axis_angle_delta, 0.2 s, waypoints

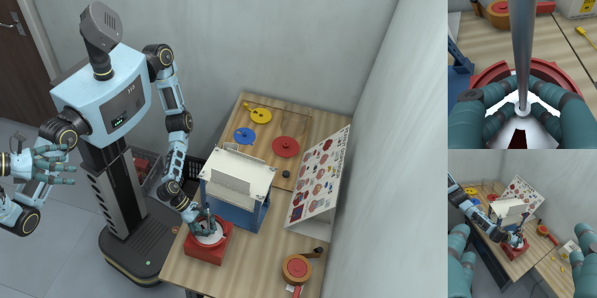R 247 -333 622, 51 75 -41, 85 -41 33, 112, tips 19 -66 131, 19 66 131, -19 66 131, -19 -66 131. L 527 -69 128, 79 6 -61, 7 -100 -1, 0, tips 19 6 130, 19 -7 130, -19 -15 131, -19 16 131. Base. Camera 938 -624 1480, -34 52 -78, 83 56 2

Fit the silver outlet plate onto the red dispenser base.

right position: 0.0 0.0 0.0; thumb: 0.0 0.0 0.0; ring: 0.0 0.0 0.0
left position: -0.1 0.0 -0.3; rotation: -0.33 0.55 -0.76 0.1; thumb: 0.0 -0.1 -0.1; index: 0.0 0.4 -0.1; middle: 0.0 0.5 -0.1; ring: 0.0 -0.5 -0.2
base: 0.0 0.0 0.0
